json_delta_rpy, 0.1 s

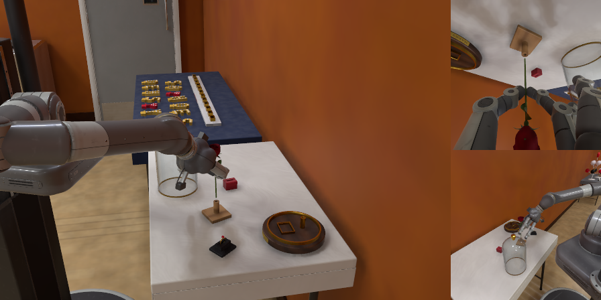R 509 140 155, 25 67 -70, -92 39 4, 0, tips 0 -13 175, 30 99 175, 0 10 177, -30 102 174. Camera 754 -898 725, -18 89 -42, 98 20 0

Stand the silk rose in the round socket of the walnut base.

{"arm": {"position": {"x": 7.1, "y": -1.8, "z": 4.0}}}
